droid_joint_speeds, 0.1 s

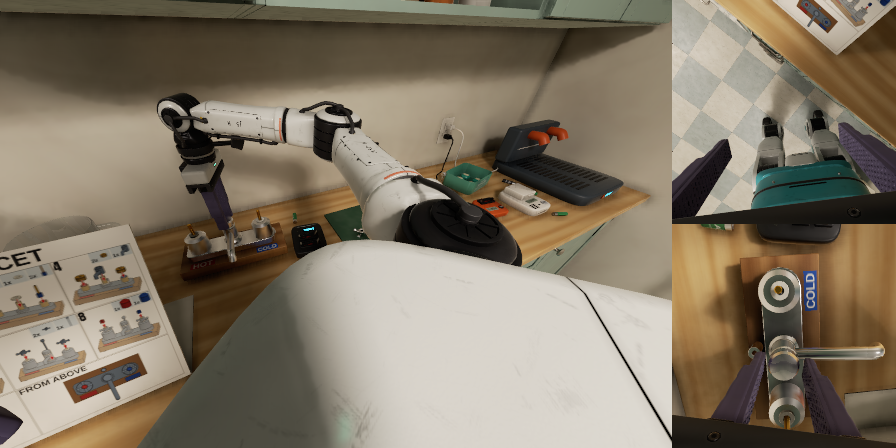R joints 95 57 -89 72 -89 96 167, 527 -432 132, 0 -1 -100, -48 88 -1, 45. L joints 126 19 -82 104 -52 99 -89, 304 29 324, 0 0 -100, 0 -100 0, 128. Torso joints 400. Base. Head -71 39. Camera 97 -81 499, 25 -73 -63, -95 -32 0

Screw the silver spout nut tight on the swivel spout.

[-0.01, 0.01, 0.03, 0.02, -0.01, 0.00, -0.98, 0.65, 0.00, 0.00, 0.00, 0.00, 0.00, 0.00, 0.00, 0.00, 0.000, 0.000, 0.000, 0.00, 0.00, 0.00]
